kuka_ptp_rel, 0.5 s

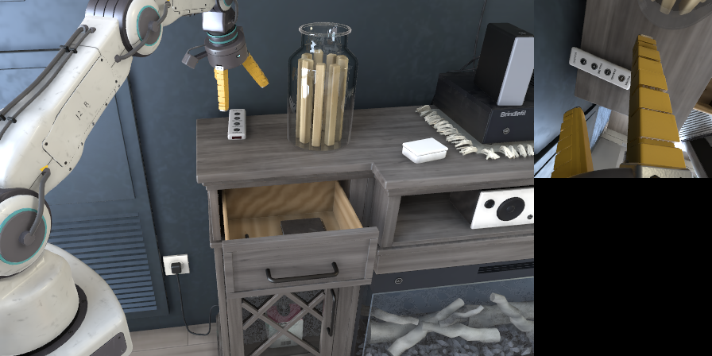R joints -14 53 43 64 28, 681 150 321, 32 8 -94, -23 -96 -16, 101. Torso joints 459. Camera -72 -515 694, 68 52 -52, 61 -80 -1

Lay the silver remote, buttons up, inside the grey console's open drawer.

PTP_REL {A1 -0.73, A2 5.47, A3 -9.54, A4 2.60, A5 1.25}
